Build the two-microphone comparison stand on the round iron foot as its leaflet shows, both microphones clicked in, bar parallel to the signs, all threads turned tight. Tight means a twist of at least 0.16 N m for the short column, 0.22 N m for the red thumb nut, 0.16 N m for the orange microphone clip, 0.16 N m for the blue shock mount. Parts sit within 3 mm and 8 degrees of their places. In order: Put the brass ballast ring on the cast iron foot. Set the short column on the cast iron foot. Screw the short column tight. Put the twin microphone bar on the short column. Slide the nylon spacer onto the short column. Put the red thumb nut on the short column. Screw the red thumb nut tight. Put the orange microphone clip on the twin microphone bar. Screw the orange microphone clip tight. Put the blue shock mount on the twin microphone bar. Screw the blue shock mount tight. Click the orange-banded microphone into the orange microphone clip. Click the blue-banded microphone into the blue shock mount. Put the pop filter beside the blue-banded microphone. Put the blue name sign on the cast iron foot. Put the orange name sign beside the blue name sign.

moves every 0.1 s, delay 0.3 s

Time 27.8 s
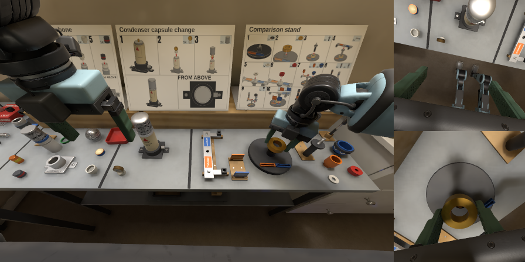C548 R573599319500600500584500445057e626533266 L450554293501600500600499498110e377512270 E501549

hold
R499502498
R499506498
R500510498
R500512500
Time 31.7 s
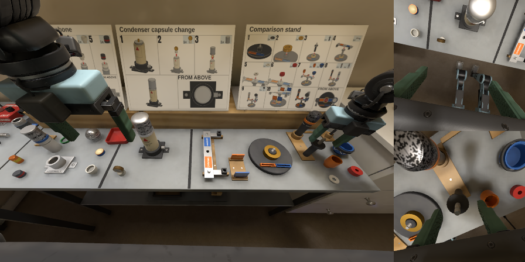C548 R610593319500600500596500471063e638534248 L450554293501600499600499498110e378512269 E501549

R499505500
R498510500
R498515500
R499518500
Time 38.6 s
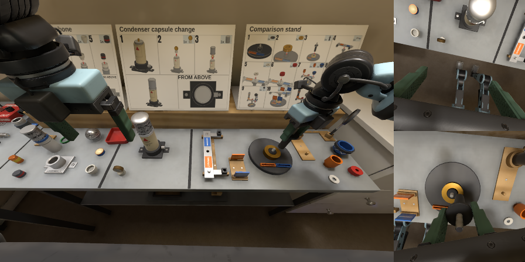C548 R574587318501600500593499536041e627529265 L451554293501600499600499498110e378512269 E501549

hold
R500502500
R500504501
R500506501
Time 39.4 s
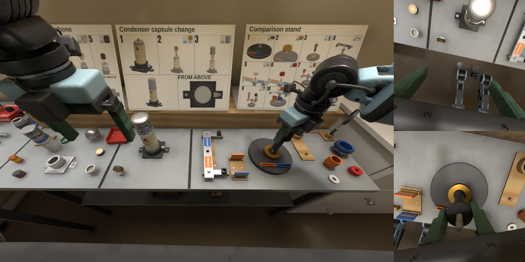C548 R572589319500600500592500538041e627530265 L450554293501600499600499498110e378512270 E501549

hold
hold
R501504500500523500504
R501504500500547501500e500497499
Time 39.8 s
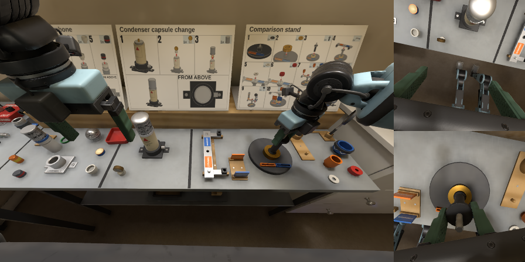C548 R572591319500600500592500538041e627530266 L451554293501600500600499498110e378512270 E501549

R501504500500556501500
R501504500499556501500
R501504500499556501500
R501504500500557501500e501498498
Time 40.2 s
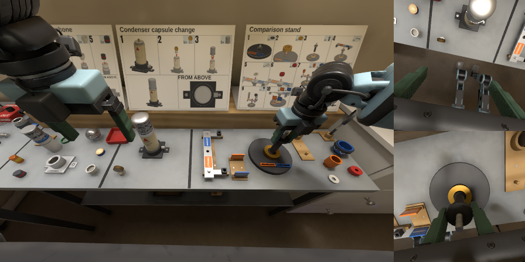C548 R572592319501600501599499483041e627530266 L451554293501600500600499498110e378512270 E501549

R501504500500556501500
R501504499500556501500
R501504499500556501500
R501504499500557501500e501499499
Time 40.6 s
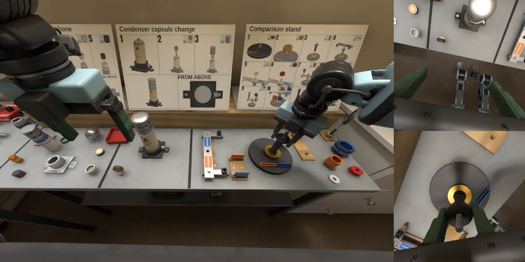C548 R572591319501600500562500421041e627528266 L450553293501600499600499498110e378511270 E501549

R501504499500556501500e500496499
R501504499500556501500
R501504499500556500500
R500504499499557500500
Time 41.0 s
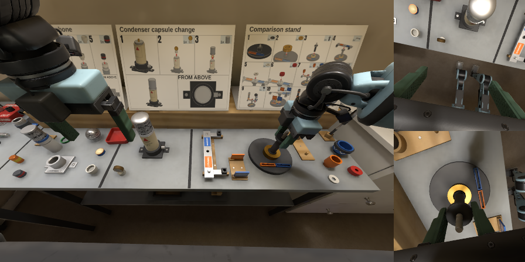C548 R572592319500600500481500402041e627529266 L451554293501600500600499498110e378512270 E501549

R500504499499557501500e500499500
R500504499499556501500e499496500
R500504499499556501500e499496500
R500504499499557501500
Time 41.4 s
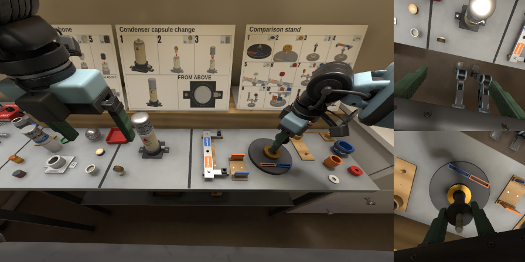C548 R572592319501600501409501458041e627528266 L451554293501600500600499498110e378512270 E501549

R500503499499556501500
R500503499499557502500
R500503499500556502500e500498499
R500503499500556501500
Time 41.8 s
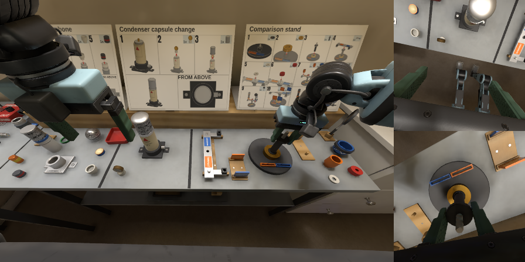C548 R572592319501600501405501531041e626526266 L450554293501600500600499498110e378512270 E501549

R500503499500557501500
R500503500500556501500
R500503500499556501500e500498500
R500503500500553501500
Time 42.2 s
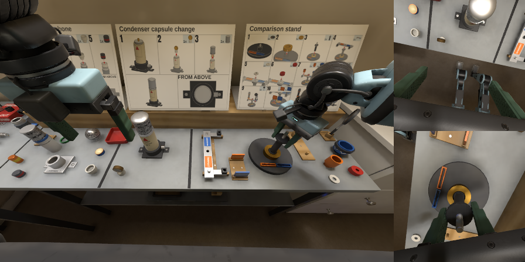C548 R572591319501600501471500596041e626525265 L450554293501600500600499498110e378512270 E501549

R500503500500533501500
R500503500499511500500
R500503500499502500500
hold
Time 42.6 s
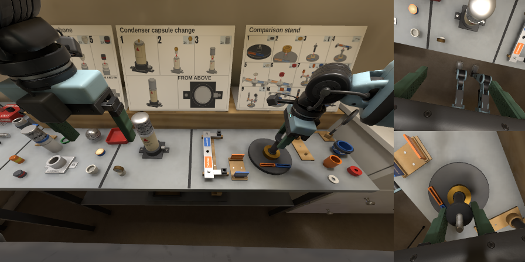C548 R572592319500600501539499592041e626525266 L451554293501600500600499498110e378512270 E501549

R500503500499500500512
hold
R500502500500500501500
hold
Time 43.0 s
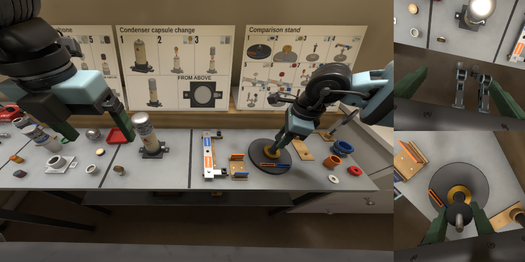C548 R572592319501600501540499592042e626525266 L451554293501600500600499498110e378512270 E501549

R500500499500496500500
R500500500500476500500e499497500
R500500500500454499500
R500499500501444499500
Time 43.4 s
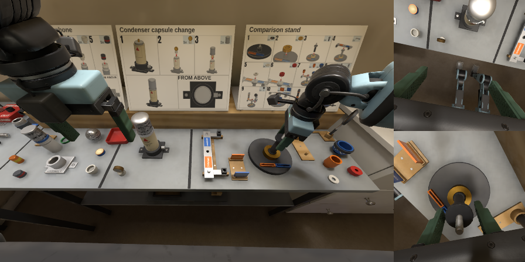C548 R572593319500600500538500593053e626526266 L450554293501600500600499498110e378512270 E501549

R500499500500442500500
R500500500500442500500e500500500
R500500500501442499500
R500500499501442499500
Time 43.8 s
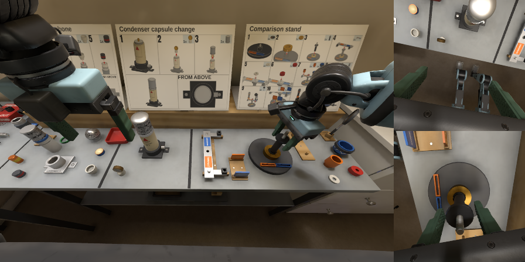C548 R572592318500600501472500596053e626525265 L450554293501600500600499498110e378512269 E501549

R500500499500443499500
R501500500500442500500e500501500
R500500500500442500500
R500500500501442499500
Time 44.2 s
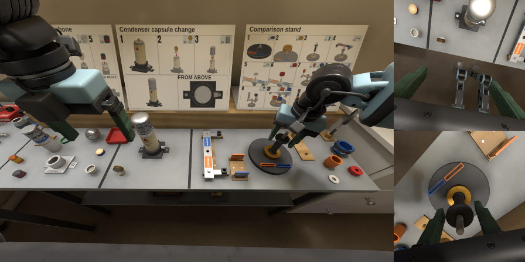C548 R572593318501600500408500539053e626527265 L451554293501600500600499498110e378512270 E501549

R500500500501442499500e500500500
R501500500500442500500
R500499501500442500500
R500500500500442499500
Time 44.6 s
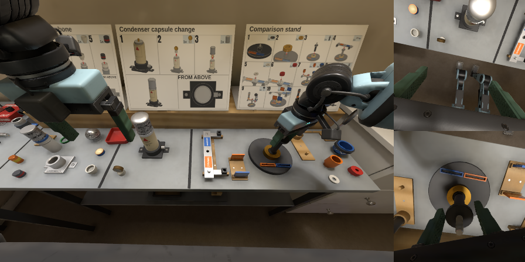C548 R572592318501600501412501453053e627528265 L450554293501600500600499498110e378512270 E501549

R500500500501442499500e500501500
R500500500500442500500
R500499500500442500500e500500500
R500500500500442499500
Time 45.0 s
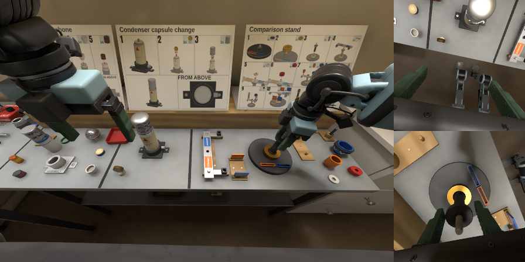C548 R572592318501600501491501400053e627529265 L450554293501600499600499498110e378512270 E501549

R500500500501442499500
R500500500500442500500e500501500
R500500500500441500500
R500500500501441499500
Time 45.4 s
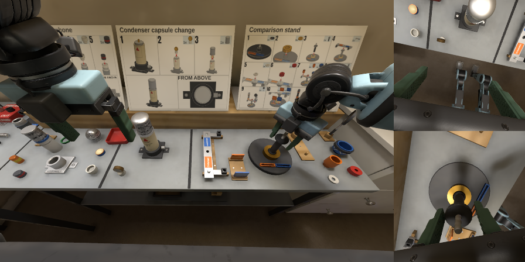C548 R572593318501600501572500430053e627530265 L451554293501600499600499498110e378512270 E501549

R500500500501442499500e500502500
R500500500500442499500
R500499500500445499494e499500501
R500500500500467500500
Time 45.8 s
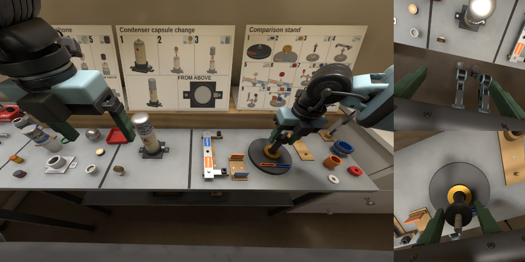C548 R572592318500600501599500512053e627531265 L450554293501600499600499498110e378512270 E501549

R500500500500489500494
hold
R500500500500500500494
hold
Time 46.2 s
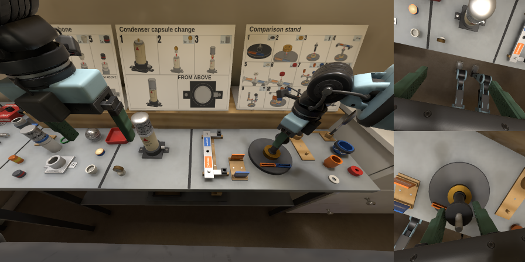C548 R572592318500600500580500560041e627531265 L450554293501600500600499498110e378512270 E501549

R500500500500504500494
R500500500500525500500
R500500500500547500500e500498500
R500500500499556501500
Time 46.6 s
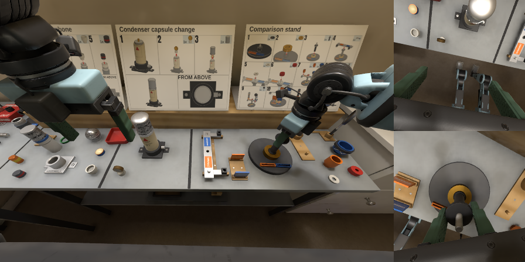C548 R572592318500600500580500560041e627531265 L450554293501600500600499498110e378512270 E501549

R500500500499557501500e499496500
R501500500500558501500
R501500500500559501500
R501500500500558501500e500497499
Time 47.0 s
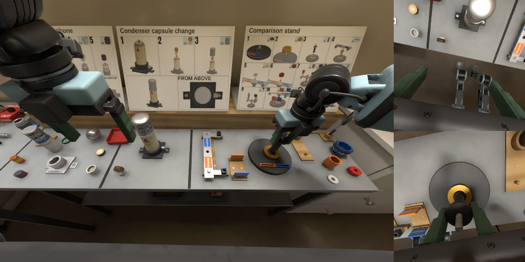C548 R572593319501600500599499484041e627530266 L450555293501600499600499498110e378512270 E501549

R501500500500558502500
R501500500500558501500
R501500500500559501500
R501500500501559501500e501497498
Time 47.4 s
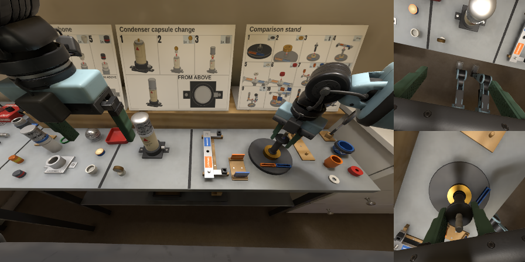C548 R572592318501600500550499413041e627529266 L450554293501600499600499498110e378512269 E501549

R502500500500559501500
R502500500500558500500
R502500499500559500500e500497499
R502500499500558500500
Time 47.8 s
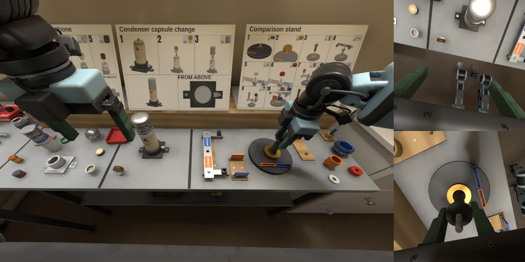C548 R572592319500600500474500403041e627529266 L451554293501600500600499498110e378512269 E501549

R501500499499558500500
R501500499499559501500e500496499
R501500499500558501500
R501500499499558501500
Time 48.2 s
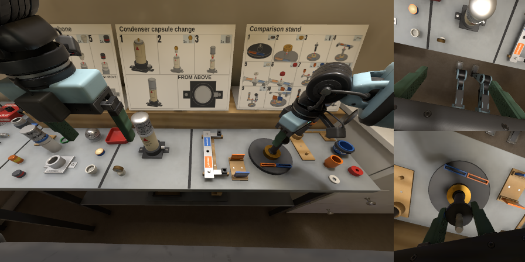C548 R572592319501600501405501470041e626528265 L450554293501600499600499498110e378512269 E501549

R501500499499559501500
R500500499500558501500e500496499
R500500499500558501500
R500500499500558501500
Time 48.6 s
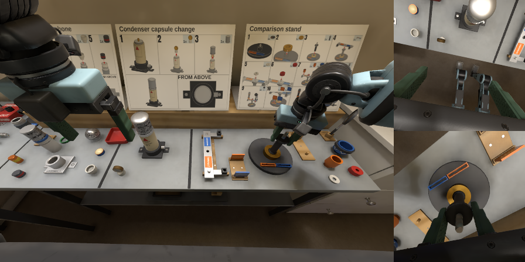C548 R572592319501600500417501555041e626527266 L450554293501600499600499498110e378512269 E501549

R500500499500558501500
R500500499500558501500e501497498
R500500500501555501500
R500500500501534501500
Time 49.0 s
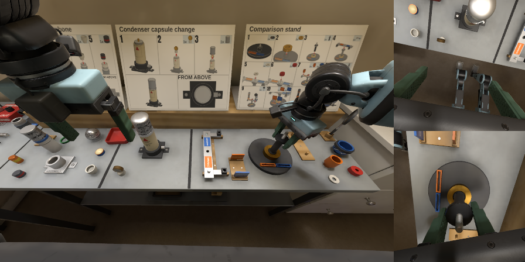C548 R572592319501600500479500598041e626526266 L451554293501600499600499498110e378512269 E501549

R500500500500512501500
R500500500500502500500
hold
R500500500500500500512
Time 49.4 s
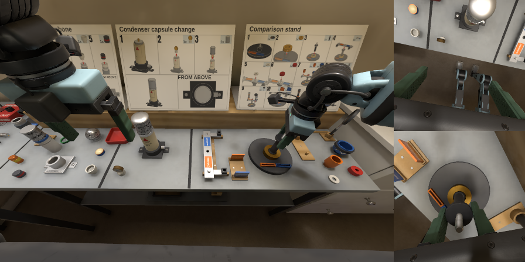C548 R572592318500600500541500591041e626525265 L450554293501600499600499498110e378512270 E501549

hold
hold
hold
R500500500500495500500
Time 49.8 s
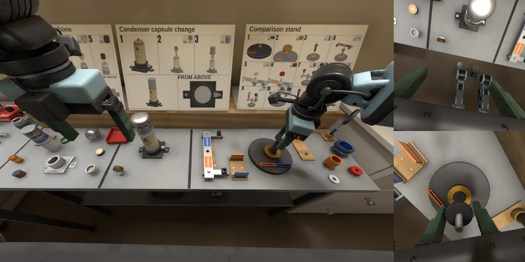C548 R572592318500600500542500591053e626525265 L450554293501600500600499498110e378512270 E501549

R500500500500475500500e500500500
R500500500501454499500
R500500500501444499500e500500500
R500500500500442499500
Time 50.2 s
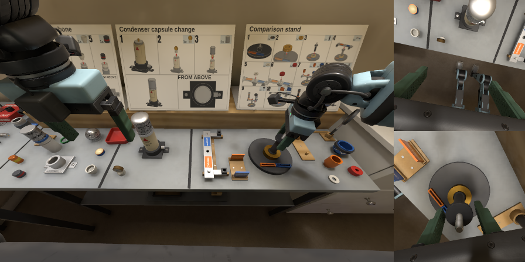C548 R572592318500600500526500597053e626525265 L450554293501600500600499498110e378512270 E501549

R500500500500442500500
R500500500500441500500e500501500
R501500500501442499500
R500500500501442499500
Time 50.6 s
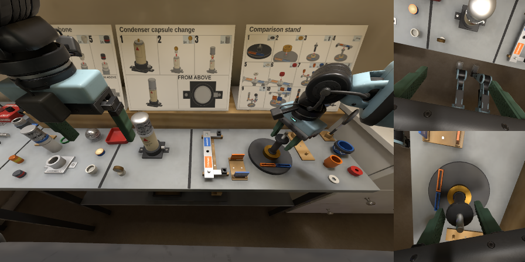C548 R572592318500600500452500588053e626526265 L451554293501600500600499498110e378512270 E501549

R500500500500442500500
R500500500500443500500e500500500
R500500500501442499500
R500500500501442499500
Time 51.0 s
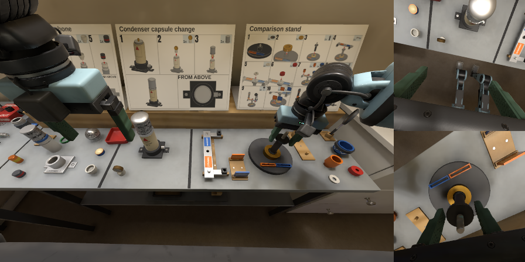C548 R572592318500600500402500517053e627527265 L450554293501600500600499498110e378512270 E501549

R500500500500442500500e500501500
R500500500500442500500
R500500500500442499500
R500500500500441499500
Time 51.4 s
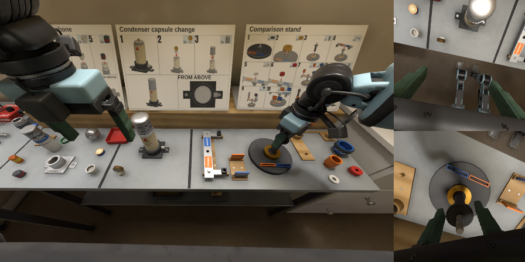C548 R572592318500600500432500427053e627528265 L450554293501600499600499498110e378512270 E501549

R500500500501442500500e500501500
R500500500501443500500
R500500500500442499500
R500501500500441499500e499500501
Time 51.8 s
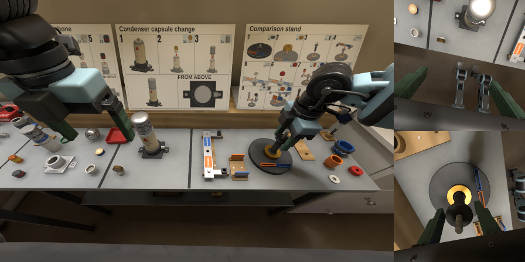C548 R572592318500600500514500401053e627529265 L451554293501600500600499498110e378512270 E501549

R500500500500441500500
R500499500500442500500
R500500500501443499500e500501500
R500500500501442499500
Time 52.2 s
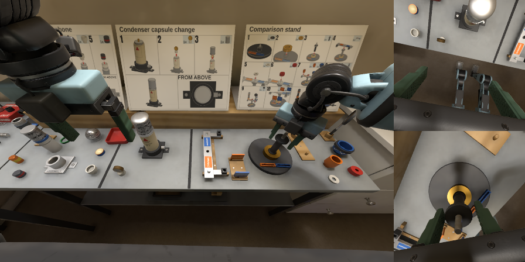C548 R572592318500600500586500449053e627530265 L450554293501600499600499498110e378512270 E501549

R500500500500442499500
R500500500500446500494e500501500
R500501500500466500500
R500500500500488500494
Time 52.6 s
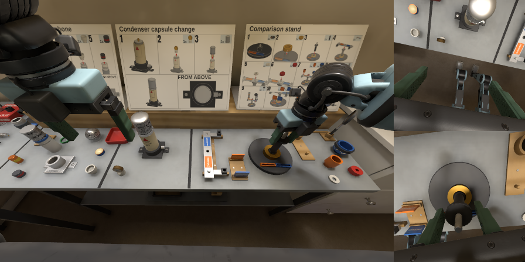C548 R572592318500600501597499523053e627530265 L450554293501600500600499498110e378512270 E501549

hold
R501500500500500500494
hold
R501500500500505500494
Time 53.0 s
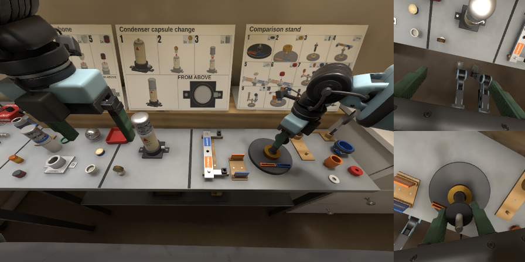C548 R572592318500600500580500560042e627531265 L451554293501600500600499498110e378512270 E501549

R500500500500525500500
R500500500500547500500
R501500500500557500500e499495500
R501500500499558501500
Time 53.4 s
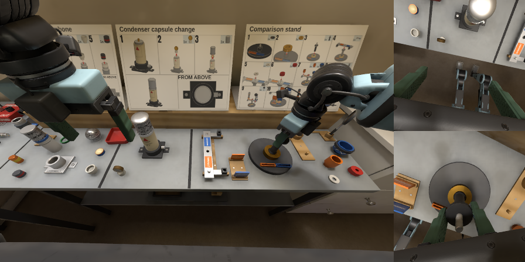C548 R572592318500600500588500547041e627531265 L451554293501600499600499498110e378512270 E501549

R501500500499558501500
R501500500500558501500
R501500500500559501500e500497499
R501500500500559501500
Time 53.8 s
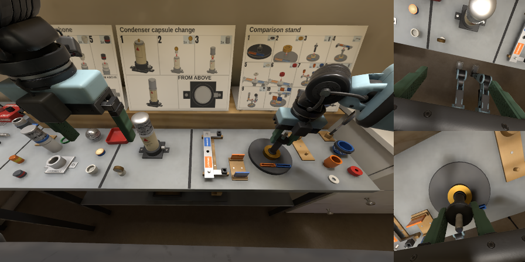C548 R572593318501600500596499473041e627530266 L451554293501600499600499498110e378512270 E501549

R501500500500558501500
R502500500500559501500e501497498
R502500500500558501500
R502500500500558500500
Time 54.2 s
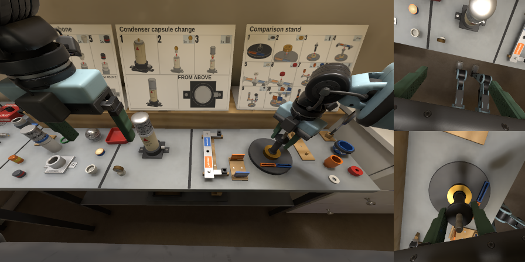C548 R572592318501600500529500404041e627529266 L450554293501600499600499498110e378512269 E501549

R502500500500558500500e500497499
R502500499500558500500
R502500499500559500500
R501500499499558501500e500496499
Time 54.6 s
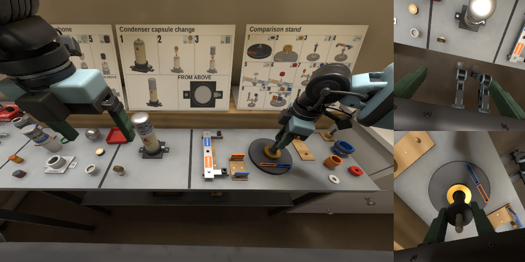C548 R572592319500600500453500411041e627529266 L451554293501600499600499498110e378512269 E501549

R501500499499558501500
R501500499499558501500
R501500499500558501500
R501500499500558501500e500496499
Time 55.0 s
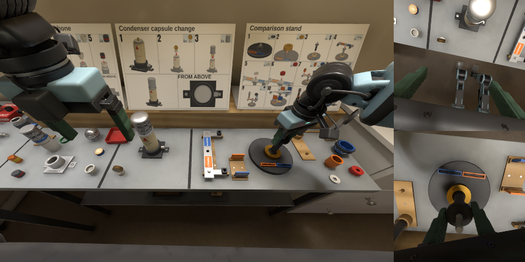C548 R572592319501600501400501492041e626526265 L450553293501600500600499498110e378511269 E501549

R500500499500559501500
R500500499500559502500
R500500499500558502500
R500500499500558501500e500496499
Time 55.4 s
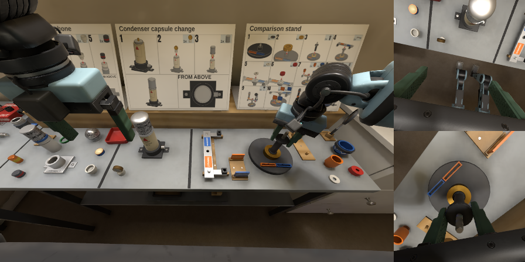C548 R572592319501600500423501564041e626526265 L451554293501600500600499498110e378512269 E501549

R500500500500558501500
R500500500500554501500
R500500500500533501500
R500500500500511500500
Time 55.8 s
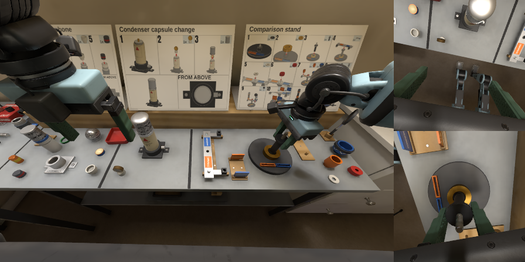C548 R572593319501600500502500600041e626526265 L451554293501600500600499498110e378512270 E501549

R500500500500502500500
hold
R500500500500500500512
hold
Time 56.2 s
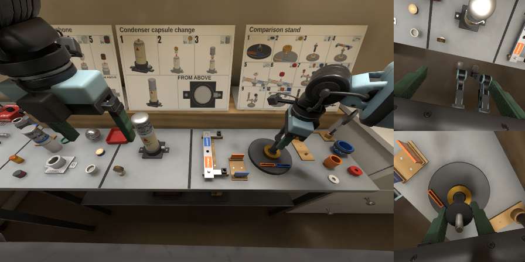C548 R572593319500600501541499591041e626526265 L450554293501600499600499498110e378512270 E501549

hold
hold
R500500500500496500500
R500500500500478500500e499497500
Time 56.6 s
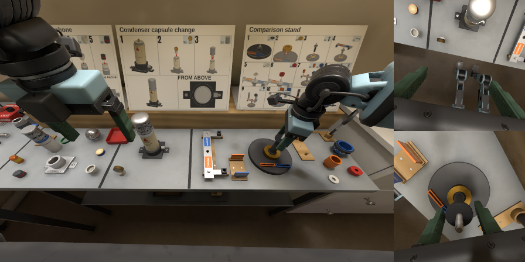C548 R572593319500600501541499591053e626526265 L450554293501600500600499498110e378512270 E501549

R501500500500459500500
R500499500500450499500
R500500500500448499500
R500500500501448500500e500501500
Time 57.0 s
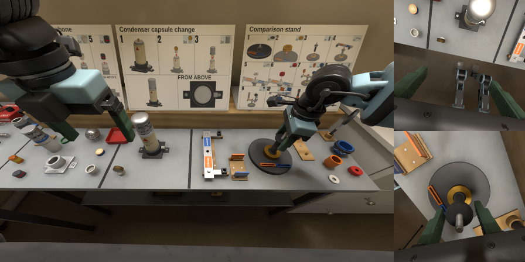C548 R572592318500600500510500600053e626525265 L450554293501600499600499498110e378512270 E501549

R500500500501448500500
R500500500500448499500
R500500500500448499500
R500500500500449500500e501500499
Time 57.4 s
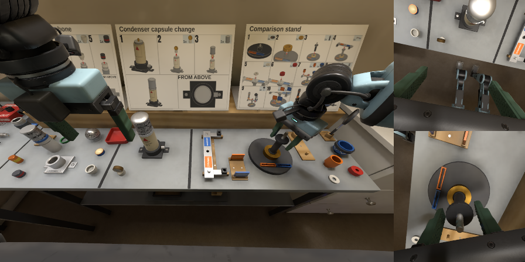C548 R572592318500600501436500577053e626526265 L451554293501600500600499498110e378512270 E501549

R500500500501449500500
R500500500501449500500
R500500500500448499500e500500500
R500500500500448499500
